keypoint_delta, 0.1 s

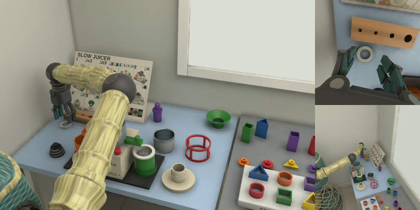R -447 871 1308, 2 100 -2, 87 -2 -50, 68. Base. Camera 926, -1 53 85, 100 1 0

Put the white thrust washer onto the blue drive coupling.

R496504502497498502499501504
